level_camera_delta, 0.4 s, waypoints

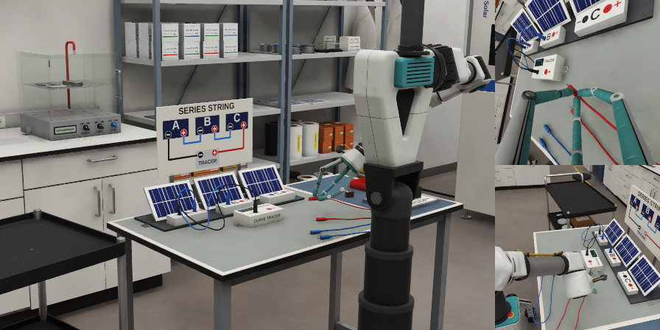R 247 621 2317, -69 71 -14, 69 71 14, 8, tips 0 -16 199, 7 2 199, -8 3 199. Base. Camera 687, 0 22 98, 100 -1 0

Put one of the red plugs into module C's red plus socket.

R481482528535468487497t500500500i487499496m514499495 B500500500
